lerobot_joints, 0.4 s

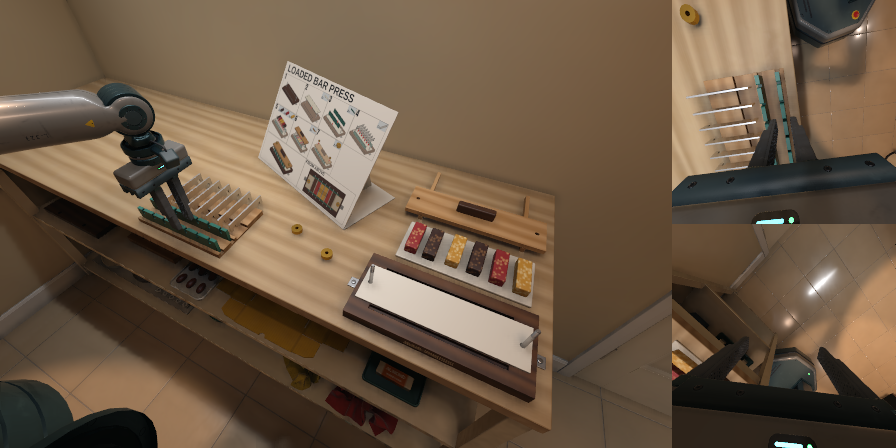R joints 97 85 -92 121 -87 94 -83, 432 -490 126, 0 0 -100, -87 -49 0, 128. L joints 112 76 -119 108 -88 81 -70, 504 505 72, 0 0 -100, -98 19 0, 24. Torso joints 696. Base. Camera 131 23 563, 67 20 -72, 29 -96 0
{"right_j1.pos": 97.0, "right_j2.pos": 85.1, "right_j3.pos": -91.6, "right_j4.pos": 121.3, "right_j5.pos": -86.6, "right_j6.pos": 94.1, "right_j7.pos": -83.0, "right_grip.pos": 100, "left_j1.pos": 111.8, "left_j2.pos": 75.8, "left_j3.pos": -119.3, "left_j4.pos": 108.4, "left_j5.pos": -87.8, "left_j6.pos": 80.6, "left_j7.pos": -69.6, "left_grip.pos": 19, "t1.pos": 696.1, "forward.pos": 0.0, "left.pos": 0.0, "turn_left.pos": 0.0}

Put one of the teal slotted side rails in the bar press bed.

{"right_j1.pos": 97.0, "right_j2.pos": 85.1, "right_j3.pos": -91.6, "right_j4.pos": 121.3, "right_j5.pos": -86.6, "right_j6.pos": 94.1, "right_j7.pos": -83.0, "right_grip.pos": 100, "left_j1.pos": 108.6, "left_j2.pos": 75.4, "left_j3.pos": -120.1, "left_j4.pos": 108.4, "left_j5.pos": -89.5, "left_j6.pos": 77.0, "left_j7.pos": -69.0, "left_grip.pos": 19, "t1.pos": 696.2, "forward.pos": 0.0, "left.pos": 0.0, "turn_left.pos": 0.0}
